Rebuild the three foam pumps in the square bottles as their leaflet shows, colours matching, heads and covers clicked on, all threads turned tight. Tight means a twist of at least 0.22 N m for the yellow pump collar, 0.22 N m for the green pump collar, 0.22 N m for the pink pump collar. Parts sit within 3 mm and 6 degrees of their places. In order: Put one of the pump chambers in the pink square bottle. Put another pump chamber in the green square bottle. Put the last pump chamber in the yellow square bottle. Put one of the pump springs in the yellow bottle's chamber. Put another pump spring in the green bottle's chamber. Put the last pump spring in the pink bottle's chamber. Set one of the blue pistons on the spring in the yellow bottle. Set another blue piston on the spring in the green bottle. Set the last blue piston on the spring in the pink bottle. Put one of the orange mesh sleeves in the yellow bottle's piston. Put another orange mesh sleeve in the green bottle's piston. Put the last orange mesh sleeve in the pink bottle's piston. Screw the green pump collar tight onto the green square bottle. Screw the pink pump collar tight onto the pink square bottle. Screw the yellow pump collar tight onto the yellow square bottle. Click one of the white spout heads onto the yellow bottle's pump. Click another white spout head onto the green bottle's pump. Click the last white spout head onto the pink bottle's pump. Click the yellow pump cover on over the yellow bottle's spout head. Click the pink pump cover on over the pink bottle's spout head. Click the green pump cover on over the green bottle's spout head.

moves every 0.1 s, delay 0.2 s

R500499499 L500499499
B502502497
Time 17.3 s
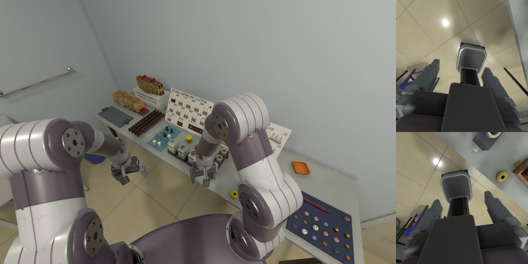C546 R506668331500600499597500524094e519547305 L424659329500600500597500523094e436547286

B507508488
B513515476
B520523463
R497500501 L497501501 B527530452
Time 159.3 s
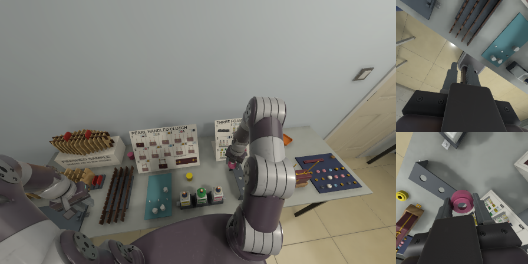C547 R547683357499600500416499554046e543562326 L388654296499600500585501552022e422545266

B461544500
B463542500
B468537500
B475529500
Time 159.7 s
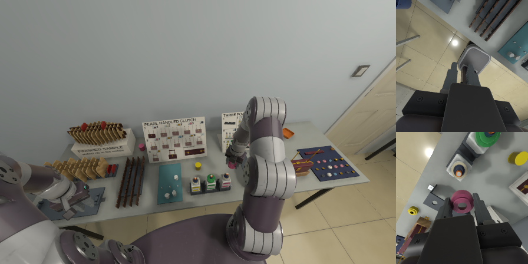C546 R548682359500600501416499554046e545562329 L389655298500600501585500552022e424545269

B485518500
hold
hold
R503502503499500500500
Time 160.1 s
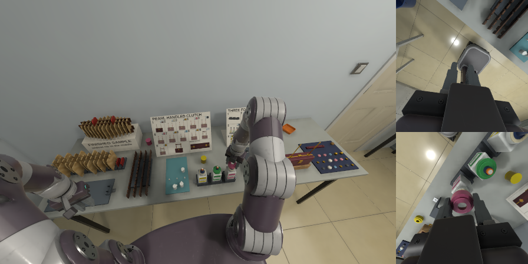C546 R548682360500600501416499554046e546562330 L390655298500600501585499552022e425545269

hold
hold
hold
hold
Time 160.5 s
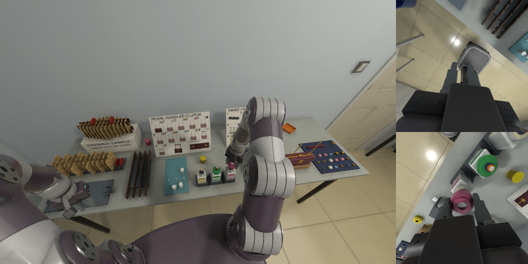C547 R547682359500600500416500554046e543562327 L388654297500600500585500552022e423545266

hold
hold
hold
R502505501
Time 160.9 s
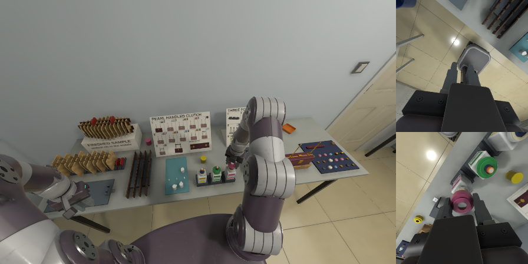C546 R547682359500600500416500554046e544562328 L389655298500600500585500552022e423545267

R503510503
R504514505
R504514506
R503514503
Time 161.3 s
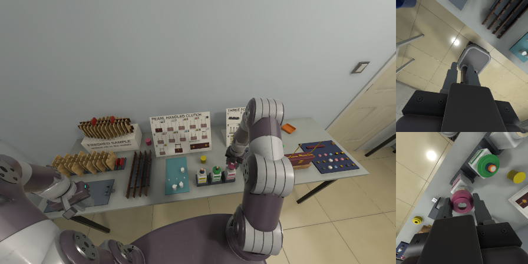C546 R548685360500600500416500554046e545564330 L389655298500600500585500552022e423545267

R502513500
R501512498
R500513499
R500512500
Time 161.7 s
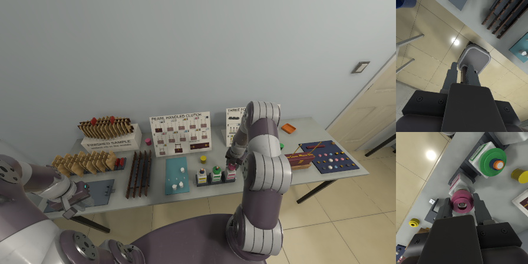C546 R549692361500600500416500554046e546570333 L389655297500600500585500552022e423545267

R500511499
R500506499
R500502499
hold
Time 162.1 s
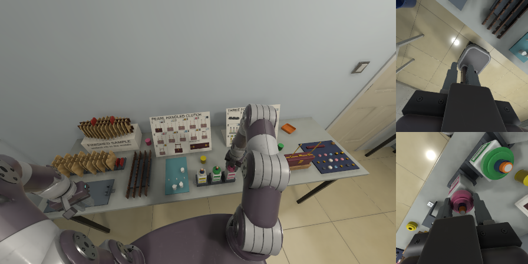C546 R549696361500600500416500554046e546574336 L389655298500600500585500552022e423545267

hold
R500502499501523500500
R500502499501546500500
R500502499500556501500
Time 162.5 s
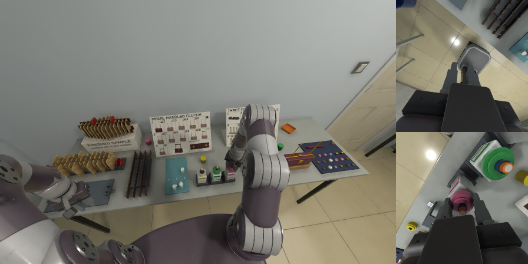C546 R549696362500600500418500557046e546574336 L389655298500600500585500552022e423545267

R500502499500557501500
R500502499501557501500
R500502499501557501500
R500502500501557501500
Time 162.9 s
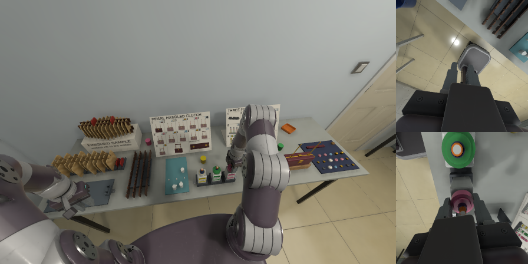C546 R549697361501600500494500600046e546575336 L389655298500600500585500552022e423545267

R500502500501557501500
R500502500501557500500
R500502500501557500500
R500502500501557500500
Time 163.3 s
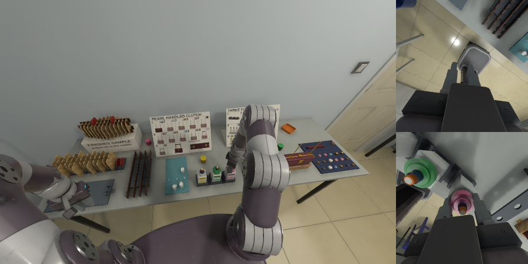C546 R549697362500600500570500572046e546575336 L389655298500600500585500552022e423545268

R501502500501557500500
R501502500501557500500
R501502500501557500500
R501502500501557500500
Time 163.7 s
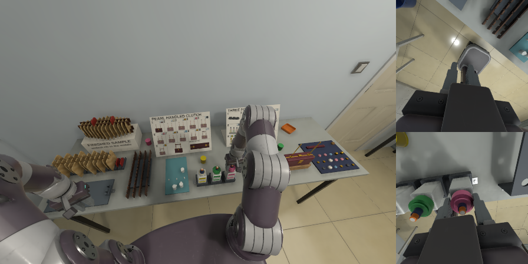C546 R549697362500600500600500498046e546575336 L389655298500600500585500552022e423545268

R501502500501557500500
R501502500500557501500
R501502500500557501500
R500502500501557500500
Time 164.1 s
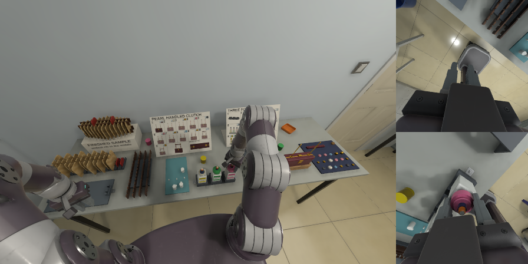C546 R549697362500600500565500424046e546575336 L389655298500600500585500552022e423545268

R500502500501557500500
R501502500501556501500
R501502500501556501500
R501502500501557500500
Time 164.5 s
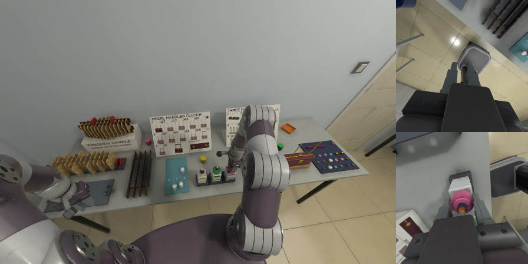C546 R549697362500600500489500401046e546575336 L389655298500600500585500552022e423545268

R500502500501558500500
R501502499501558500500
R501502499501555501500
R501502499501545500500
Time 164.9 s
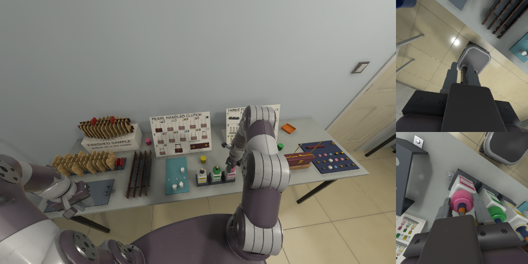C546 R549697362500600500419500442046e546575336 L389655298500600500585500552022e423545267

R500502499500534500500
R500502499500518500500
hold
hold
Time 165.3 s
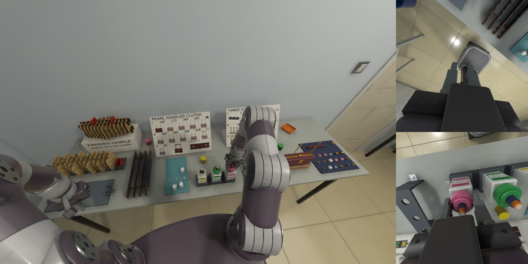C546 R549697362500600500401500486046e546575336 L389655298500600500585500552022e423545267

R501502499500501500510
hold
hold
R500499499
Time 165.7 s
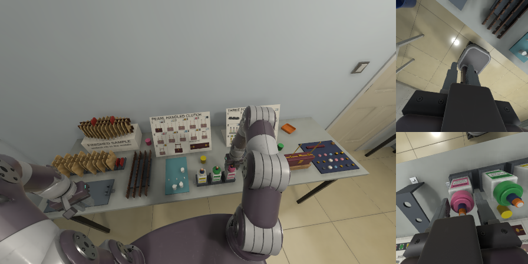C546 R549698361500600499401500489056e546576336 L389655298500600500585500552022e423545267

R500498499501496500500
R500499499501475500500
R500499499500454500500
R500499499500443500500
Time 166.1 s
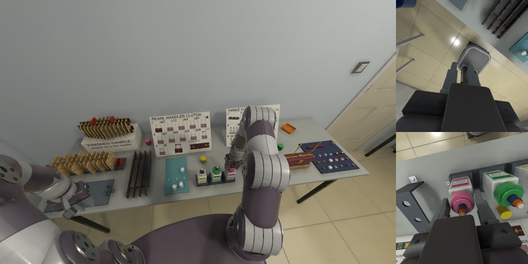C546 R549698362500600500403500474056e546576336 L389654298500600500585500552022e423545267

R500499499500441500500
R500499499500441499500
R500499499500440499500
R500499499500440500500
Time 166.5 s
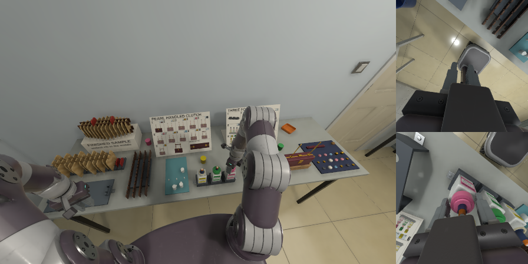C546 R549698361500600500455500410056e546576335 L389654298500600500585500552022e423545267

R501499499500440500500
R501499500500441500500e501499504 Le500501500
R500499500500441500500
R500499499500441499500
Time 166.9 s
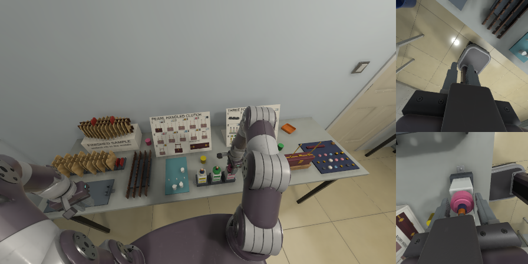C546 R549698362500600500540500408056e546576336 L389655298500600500585500552022e423545267

R500499498500441499500
R500499498500441499500
R500499499499440500500
R500499499499440500500
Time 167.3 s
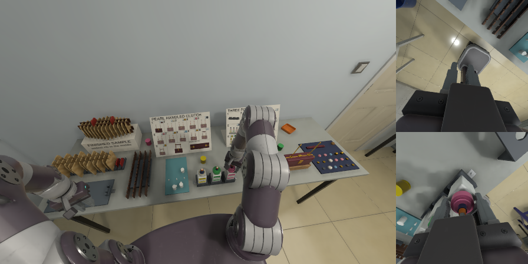C546 R549698361500600500592500462056e546576336 L389655298500600500585500552022e423545267

R500499499500441500500
R501499500501441499500
R501499499500440499500
R500499499500441499500
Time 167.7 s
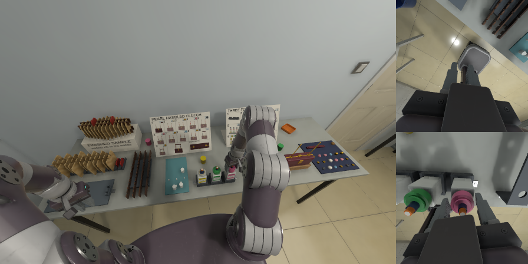C546 R549698361500600500583500556056e546576336 L389655298500600500585500552022e423545267

R500499499500441500500
R500499499500441500500
R500499499500444500500
R500499499500453499500
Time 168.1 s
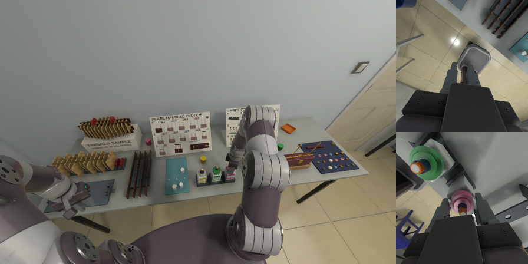C546 R549698361500600500521500598056e546576336 L389655298500600500585500552022e423545267

R500499500500466499492
R500499500500482500500
R501499499501494500492
hold
